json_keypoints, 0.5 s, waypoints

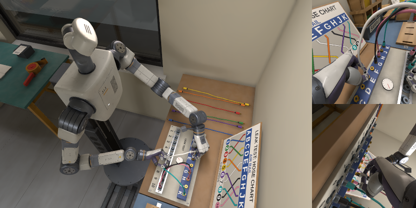R 461 -166 63, 88 -39 -28, 41 91 0, 1, tips 18 35 106, 18 58 108, 7 45 63, -10 43 56, -22 42 51. L 589 -86 93, -26 -28 -93, -74 67 0, 2, tips 15 -36 124, 16 -60 125, 7 -45 63, -11 -43 56, -22 -42 51. Base. Camera 602 -540 1203, -24 54 -81, 95 30 -8
{"right": {"points": [356.0, -119.2, 96.0, 457.0, -175.7, 62.6, 465.4, -156.8, 62.6], "thumb": [17.6, 35.4, 106.0], "index": [18.3, 57.5, 108.4], "middle": [6.6, 44.7, 62.9], "ring": [-10.1, 42.6, 55.9], "little": [-21.9, 42.4, 51.2]}, "left": {"points": [619.8, -53.2, 203.9, 581.1, -79.1, 92.8, 597.1, -93.7, 92.7], "thumb": [15.4, -35.7, 124.3], "index": [16.3, -59.7, 124.9], "middle": [6.6, -45.1, 63.1], "ring": [-10.5, -42.9, 56.2], "little": [-22.0, -41.8, 50.7]}, "base": [0.0, 0.0, 0.000]}

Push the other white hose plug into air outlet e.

{"right": {"points": [354.2, -121.1, 90.4, 455.2, -176.5, 55.2, 463.3, -158.3, 55.5], "thumb": [20.6, 61.3, 86.9], "index": [25.5, 31.1, 87.1], "ring": [-10.6, 42.1, 56.4], "little": [-21.2, 41.6, 51.9]}, "left": {"points": [618.2, -54.3, 198.1, 581.5, -80.4, 86.4, 596.3, -93.9, 86.5], "thumb": [17.4, -49.7, 119.3], "index": [18.1, -46.8, 120.2], "middle": [6.6, -45.2, 63.0], "ring": [-10.3, -42.8, 56.0], "little": [-21.5, -41.4, 51.1]}}
